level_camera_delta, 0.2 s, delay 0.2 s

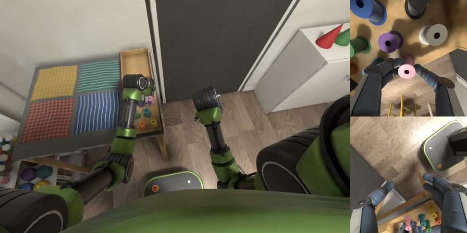R 127 674 353, 0 100 0, -33 0 -94, 60, tips 0 -39 145, 12 38 146, -12 38 146. L -142 753 482, 0 100 0, 43 0 90, 21, tips 0 19 144, 12 -18 147, -12 -21 146. Base. Camera 808, 0 90 44, 100 0 0

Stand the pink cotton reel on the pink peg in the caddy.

R500500500500500500501t500499500i500501500m500501500 L500511500500500500485t500484494i500516494m500515495 B500500500
